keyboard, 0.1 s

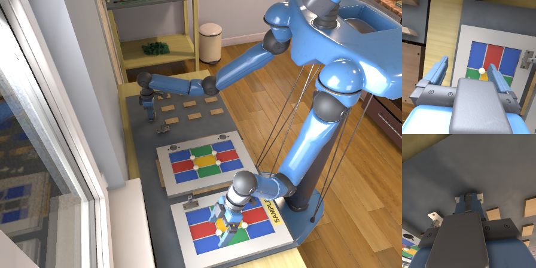R -281 1112 1214, 0 100 0, -9 0 100, 15. L 44 1005 501, -37 89 -27, -29 17 94, 94. Base. Camera 1152, -1 72 69, 100 1 0

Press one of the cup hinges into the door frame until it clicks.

R> x15
